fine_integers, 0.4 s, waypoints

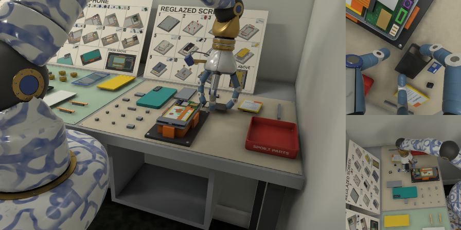R 526 -156 32, -13 -1 -99, 97 20 -13, 63, tips 0 -35 146, 38 18 147, -37 18 146. Base. Camera -152 -419 324, 78 46 -42, 52 -85 3
52556,-15558,3150,-19258,-23541,1402,6257,0,-3454,14579,3770,1832,14654,-3717,1822,14615,0,0,0

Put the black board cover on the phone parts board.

52648,-15520,2716,-19251,-23524,1516,4793,0,-3435,14574,2931,1737,14542,-2842,1656,14461,9,-5,0
